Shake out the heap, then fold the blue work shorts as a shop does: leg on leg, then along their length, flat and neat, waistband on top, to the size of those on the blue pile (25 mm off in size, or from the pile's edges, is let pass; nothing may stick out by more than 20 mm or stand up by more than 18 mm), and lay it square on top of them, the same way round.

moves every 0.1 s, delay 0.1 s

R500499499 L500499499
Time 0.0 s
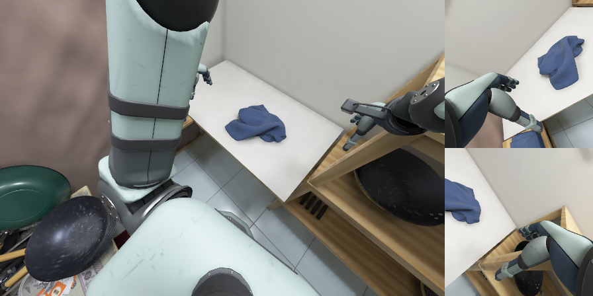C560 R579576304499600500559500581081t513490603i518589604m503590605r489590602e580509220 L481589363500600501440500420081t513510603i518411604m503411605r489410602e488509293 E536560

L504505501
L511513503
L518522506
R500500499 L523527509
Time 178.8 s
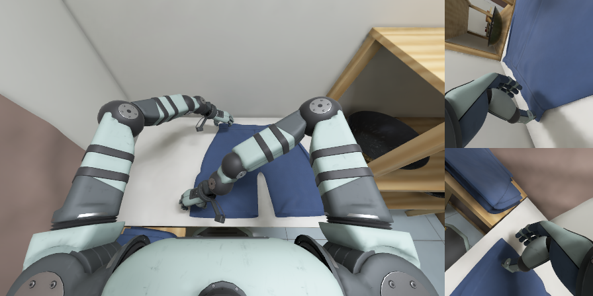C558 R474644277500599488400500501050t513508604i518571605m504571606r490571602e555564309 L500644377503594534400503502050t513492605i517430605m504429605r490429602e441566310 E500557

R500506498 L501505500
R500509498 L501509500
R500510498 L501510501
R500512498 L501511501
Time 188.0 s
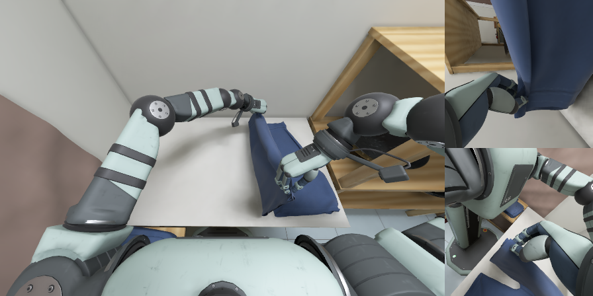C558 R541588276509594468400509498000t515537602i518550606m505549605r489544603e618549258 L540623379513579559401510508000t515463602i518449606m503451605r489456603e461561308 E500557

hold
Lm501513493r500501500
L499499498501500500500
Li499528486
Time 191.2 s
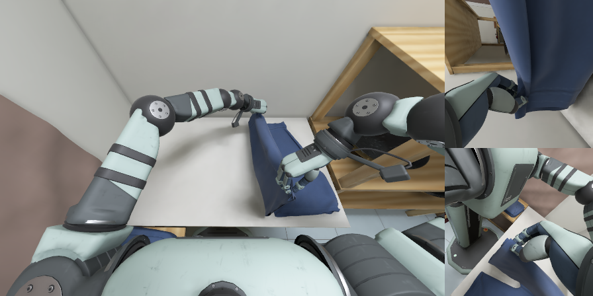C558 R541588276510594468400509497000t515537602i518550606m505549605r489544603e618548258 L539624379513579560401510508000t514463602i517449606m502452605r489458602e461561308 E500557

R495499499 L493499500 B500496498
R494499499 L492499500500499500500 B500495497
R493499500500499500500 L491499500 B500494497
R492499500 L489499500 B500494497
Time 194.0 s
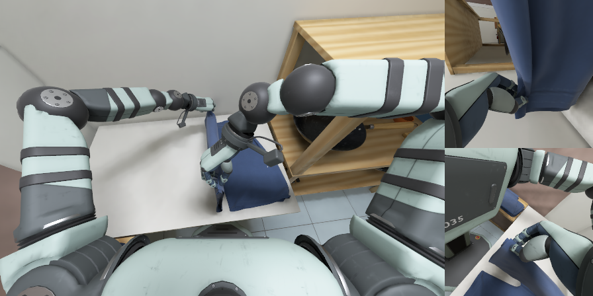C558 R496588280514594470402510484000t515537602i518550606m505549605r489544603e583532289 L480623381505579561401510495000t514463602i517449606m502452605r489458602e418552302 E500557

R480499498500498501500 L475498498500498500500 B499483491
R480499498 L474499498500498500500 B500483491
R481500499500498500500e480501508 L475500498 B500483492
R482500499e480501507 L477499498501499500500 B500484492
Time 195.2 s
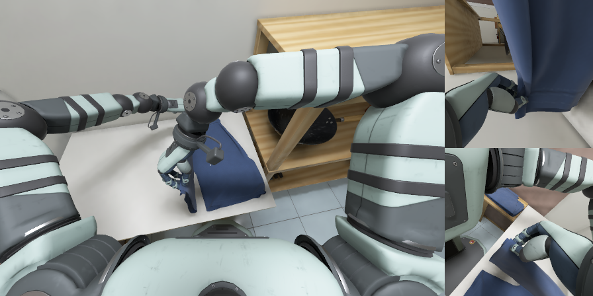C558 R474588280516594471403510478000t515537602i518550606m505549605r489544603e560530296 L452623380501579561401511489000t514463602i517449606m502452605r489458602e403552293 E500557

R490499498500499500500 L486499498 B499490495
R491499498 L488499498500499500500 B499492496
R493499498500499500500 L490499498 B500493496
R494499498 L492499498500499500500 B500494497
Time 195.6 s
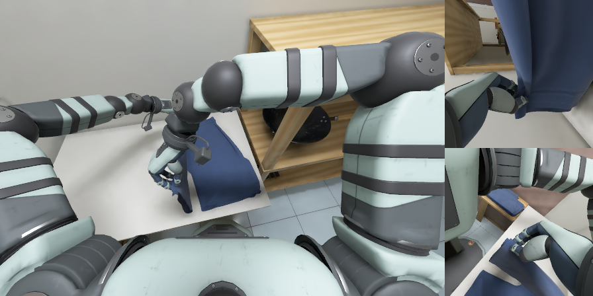C558 R470588280516594471403510477000t515537602i518550606m505549605r489544603e556530296 L447623379501579561401511488000t514463602i517449606m502452605r489458602e400552291 E500557

R495500499 L493500499 B500494497
R496500498 L495499499 B500496498
R498499498501499501500 L496498498 B500497498
R499499499 B500498499
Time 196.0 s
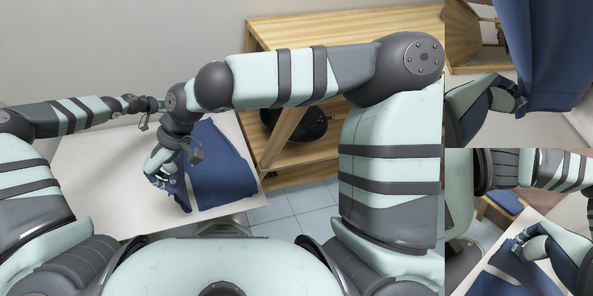C558 R468588279516594471403509476000t515537602i518550606m505549605r489544603e554530296 L444623379501579561401511487000t514463602i517449606m502452605r489458602e399552290 E500557

R499499499500500500500 L499499499
hold
hold
hold
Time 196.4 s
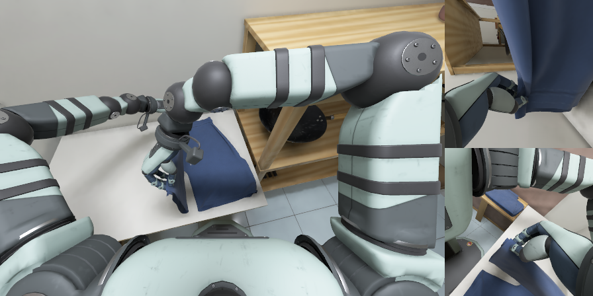C558 R468588280516594471403509476000t515537602i518550606m505549605r489544603e553530296 L444623379501579561401511487000t514463602i517449606m502452605r489458602e399552290 E500557

hold
hold
hold
hold
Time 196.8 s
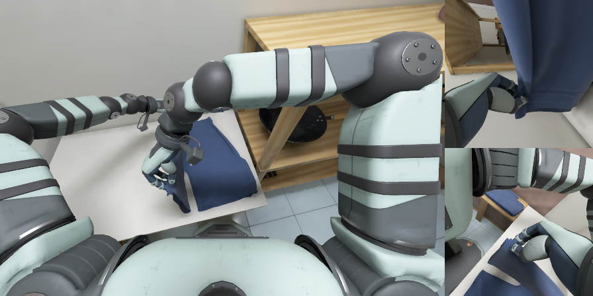C558 R468588280516594471403509476000t515537602i518550606m505549605r489544603e554530296 L444623379501579561401511487000t514463602i517449606m502452605r489458602e399552290 E500557

hold
hold
hold
hold
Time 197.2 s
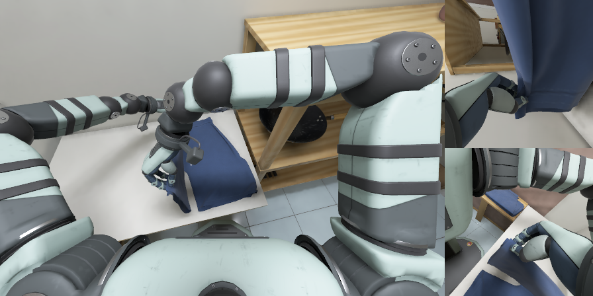C558 R468588280516594471403509476000t515537602i518550606m505549605r489544603e554530296 L444623379501579561401511487000t514463602i517449606m502452605r489458602e399552290 E500557

R515501502503500502500 L504498500499499501500
R528503504505500503500 L507498501498498503500
R535504506506500504500 L512499502498497503500
R534504506506500504500 L514500503498497503500
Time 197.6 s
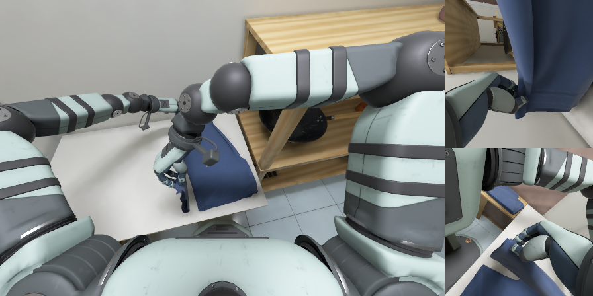C558 R475589281514596475403508477000t515537602i518550606m505549605r489544603e560529295 L445623380498580560401508485000t514463602i517449606m502452605r489458602e401551291 E500557

R531505506506501504500 L514502503498497503500
R530507505506501504500 L513503503498498503500
R530509505505500504500 L513504503497498503500
R531510505505500504500e534512493 L514504503497498503500
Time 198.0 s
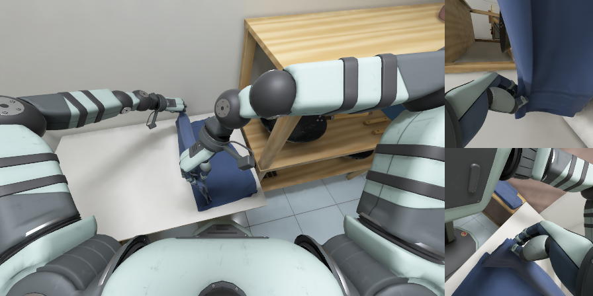C558 R489592285507599484403503478000t515537602i518550606m505549605r489545603e578531291 L451625381492582556402503481000t514463602i517449606m502452605r489458602e407550295 E500557

R530511505506501504500e533513492 L514504503498498502500
R530512505506501504500 L513505503498498502500m502512494
R528514505506500504500 L513506503498498503500
R528515505506500504500 L513507503498498503500
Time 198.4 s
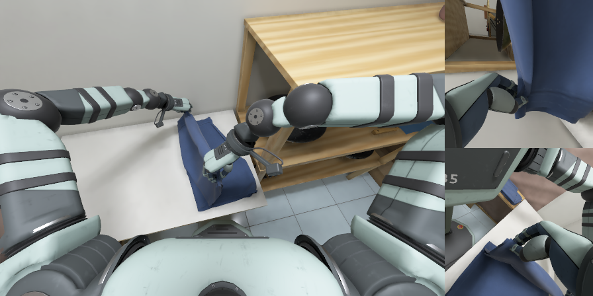C558 R500598288500600492402499479000t515537602i518550606m505549605r489545603e591536287 L456627383487584553402499478000t515463603i517449606m503452605r489458602e412549298 E500557

R527517505506500504500 L512507503498498503500
R527518504505500504500 L511508503497498503500
R525519504505500504500 L511509503497498503500
R524520504506500504500 L511509503497498503500
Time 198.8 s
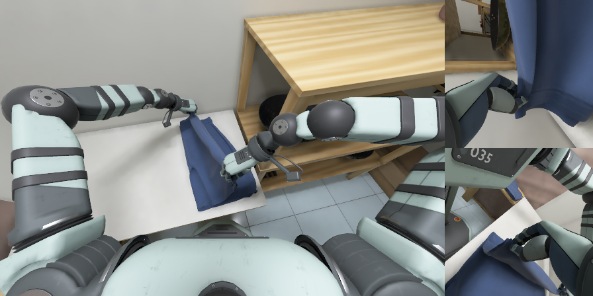C558 R511605290494600500403494478000t515537602i518550606m505549605r489545603e603543281 L461631385483585549403494476000t515463603i517449606m503452605r489458602e419551302 E500557

R523522503506500504500 L510509502498498503500
R523523503506500504500 L509510502498498503500
R521524503506500504500 L508511503498498503500
R520524503506499504500 L508511503497498503500
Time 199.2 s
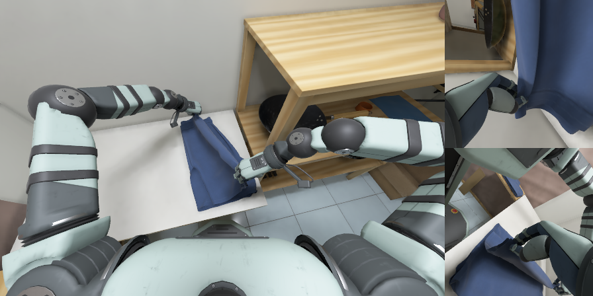C558 R519614292488599508403490478000t514537602i518550606m505550605r489546603e610550276 L464634386478586546404490473000t515463603i517449606m503452605r489458602e423552304 E500557

R519525503505499503500 L507511502497498503500
R517526503504500503500 L507511502498498503500
R515527503503500503500 L506513502498498502500
R514528502501499503500 L505513502498498503500
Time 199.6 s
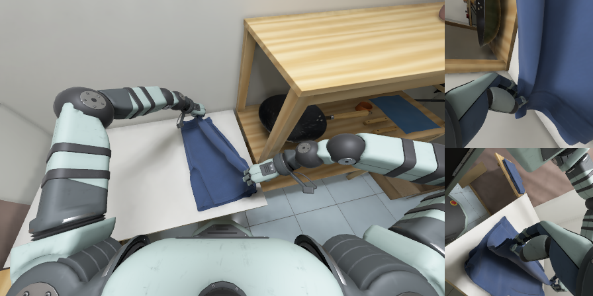C558 R527626295482597514404486476000t514537602i518550606m505550605r489546603e618562268 L468640387473587541405485471000t515463603i517449606m503452605r489458602e431556307 E500557

R513528502500499503500 L504513502498498503500
R512529502499500502500e505519496 L505513502498498503500
R511529502499500502500e501516499 L503514501497498503500
R509528502499500502500 L502512501497498503500
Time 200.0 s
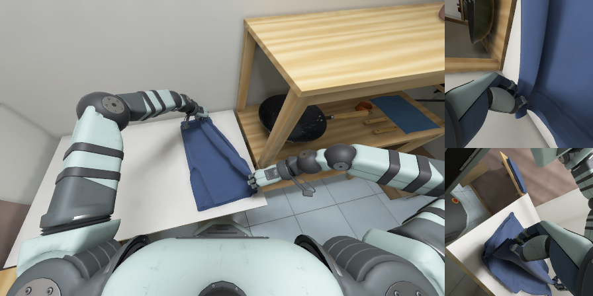C558 R532639296478597513405482476000t514537602i518550606m505550605r489546603e620569266 L470646388468587537407479469000t515463603i517449606m503452605r489458602e437561309 E500557

R504517501 L501508500
R501506499500500501500
hold
hold
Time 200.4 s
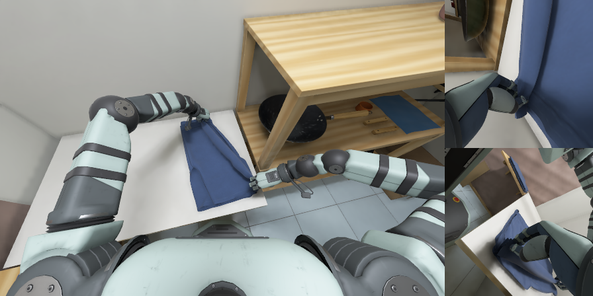C558 R533643296477596513405480475000t514537602i518550606m505550605r489546603e620570266 L471648388467587536408478469000t515463603i517449606m503452605r489458602e439562310 E500557

hold
L498499500
hold
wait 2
R492493498500500499500 L495497498501500499500
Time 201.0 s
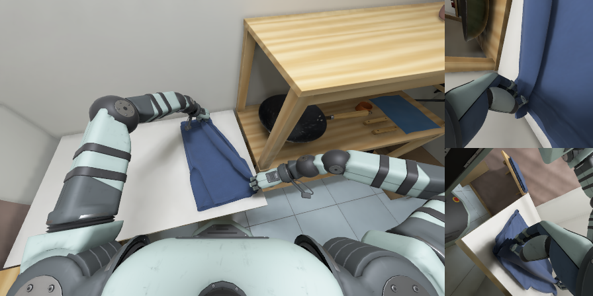C558 R533643296477596513405480475000t514537602i518550606m505550605r489546603e620570266 L471648388467587536408478469000t515463603i517449606m503452605r489458602e439562310 E500557

R485487496500500498500 L492494498501501499500
R479482494501500498500 L489491497502501498500
R477480494501501498500 L487491496502501498500
R475479494501501498500 L487490496502501498500
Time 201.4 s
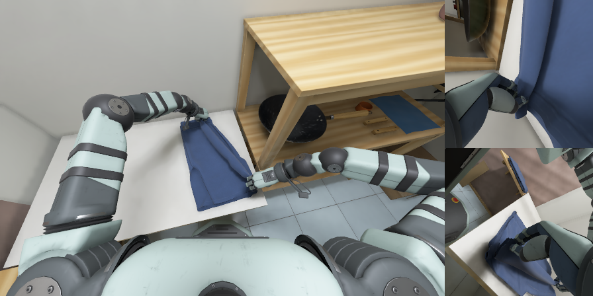C558 R527638295479597513405482475000t514537602i518550606m505550605r489546603e617567271 L468646387469587537407480469000t515463603i517449606m503452605r489458602e434560309 E500557

R473478493500500498500 L486489496502501498500
R471476493499500498500 L486488496502502498500e482495495
R470474493498501497500 L485488495502502497500
R468473493496501496500 L484488495502502497500
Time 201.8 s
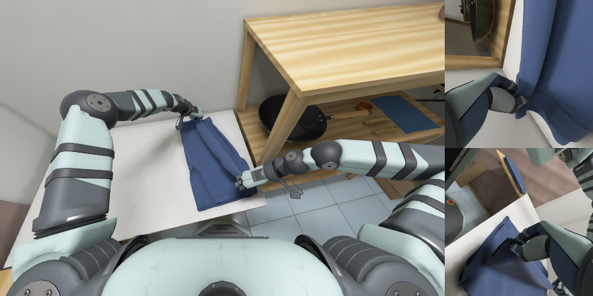C558 R517629292482598513404485476000t514537602i518550606m505550605r489545603e610560281 L462642386472587540406483471000t515463603i517449606m503452605r489458602e427557306 E500557

R467473492494500496500e468477527 L484487495502501497500
R467473492493500496500 L484487495502501497500
R467472492492500496500 L485487495502502497500
R467471493493501496500 L484487495502502497500
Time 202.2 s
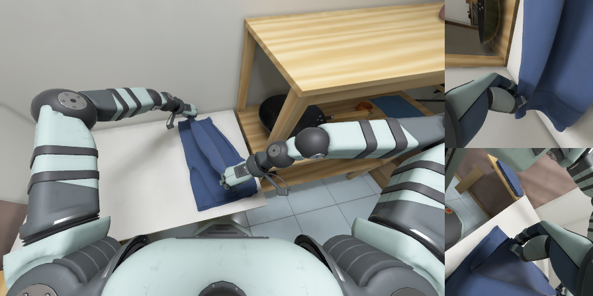C558 R504618289488599504403490477000t514537602i518550606m505550605r489544603e596549291 L456637384477587543405488472000t515463603i517449606m503452605r489458602e419553303 E500557

R466472493493501496500 L484487495502502498500
R467473492493500496500 L484487495502502498500
R468473492493500496500 L485487495502502497500
R469473493493500496500 L486487495502501497500
